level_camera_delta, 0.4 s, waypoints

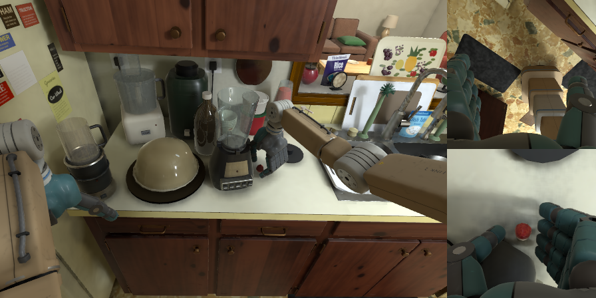R 196 660 740, -8 99 8, 71 11 -70, 54, tips 0 -42 180, 43 39 183, 14 39 183, -14 39 183, -43 39 183. L -340 519 307, 0 100 0, 79 0 62, 156, tips 0 97 180, 43 -93 183, 14 -93 183, -14 -93 183, -43 -93 183. Camera 699, 3 62 78, 100 -5 0

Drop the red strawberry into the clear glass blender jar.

R500503500500501499495t500505500i500495500m500495500r500495500l500495500 L500501500500500500500
